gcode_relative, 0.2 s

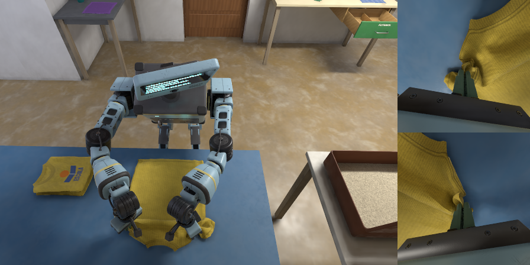R 687 -149 33, 3 -21 -98, 78 -60 15, 3. L 701 124 31, 3 21 -98, -83 -54 -14, 3. Base. Camera 1010 144 1000, -65 -1 -76, -2 100 0

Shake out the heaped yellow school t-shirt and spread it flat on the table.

T1 G91 G1 X-0.3 Y0.1 Z-0.1 A0.0 B0.0 C0.0 S1.5
T2 G91 G1 X0.0 Y0.0 Z0.0 A0.0 B0.0 C0.0 S1.2
